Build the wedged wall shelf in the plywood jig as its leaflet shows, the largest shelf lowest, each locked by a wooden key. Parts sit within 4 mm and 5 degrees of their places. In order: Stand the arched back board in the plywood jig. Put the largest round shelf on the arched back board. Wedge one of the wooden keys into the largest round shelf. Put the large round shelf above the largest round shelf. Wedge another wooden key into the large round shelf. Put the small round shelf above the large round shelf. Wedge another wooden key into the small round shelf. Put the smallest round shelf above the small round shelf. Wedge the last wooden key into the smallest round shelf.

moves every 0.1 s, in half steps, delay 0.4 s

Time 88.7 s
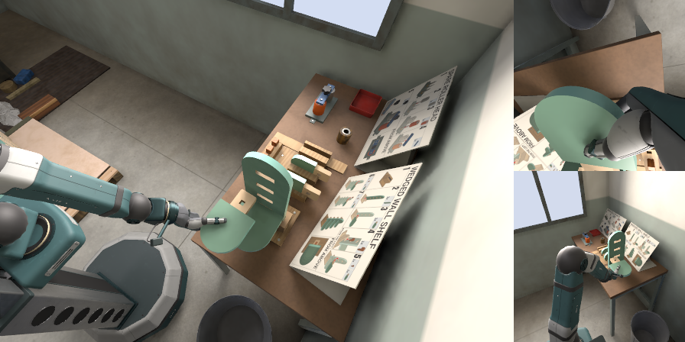C560 R474683305600500499500599512012t513535626i521561628m502563628e368584302

R507498507500498500500
hold
hold
hold
R503498502
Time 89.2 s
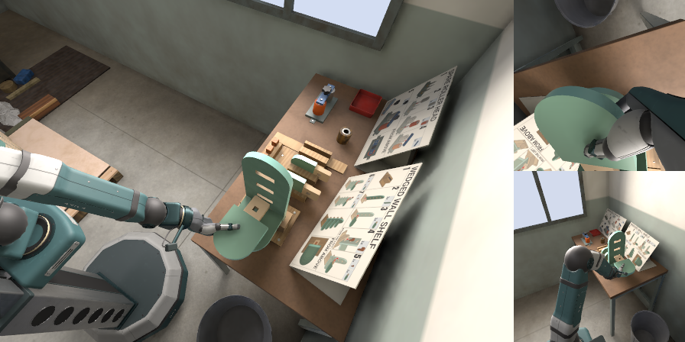C560 R480684303600500498500599512012t513535626i521561628m502563628e373586301

R506500506
R507500507
R506500509501498498500
R505498508
R503498507
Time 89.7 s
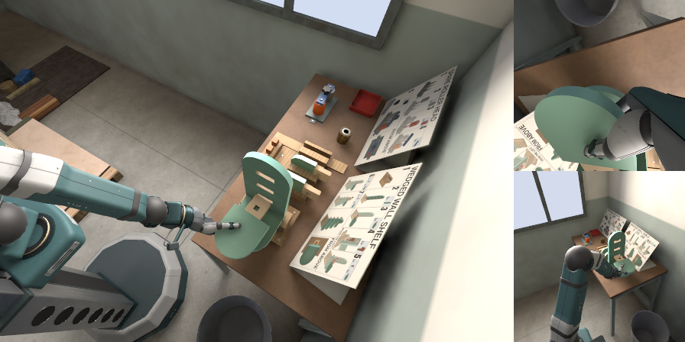C560 R481684304600500498500599512012t513535626i521561628m502563628e373586302

R502498504
hold
hold
hold
R506498502
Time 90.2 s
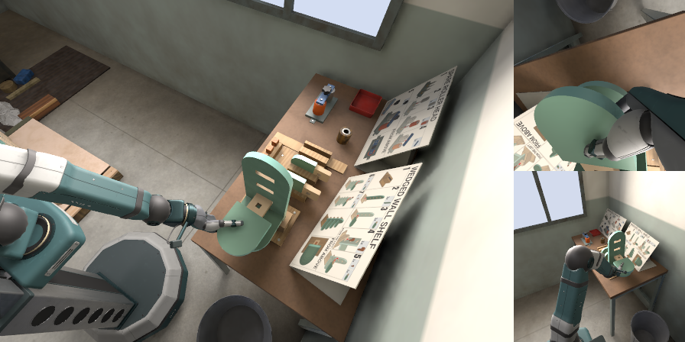C560 R483684306600500499500599512012t513535626i521561628m502563628e374587302

R513496506499498502500
R518496516499496502500
R520498525500496500500
R521498530501494498500
R521498533500494500500
R520498532500494500500
